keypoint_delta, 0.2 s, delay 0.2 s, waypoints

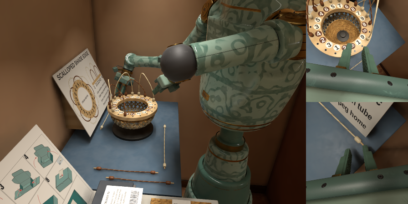R -186 608 1275, -33 88 -34, -78 -6 62, 26. L 34 423 937, -45 72 53, 76 0 65, 24. Base. Camera 651, 1 46 89, 100 -3 0

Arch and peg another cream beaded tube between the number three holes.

R490509494498502503498501503 L501500500499500499499499499 B500500500
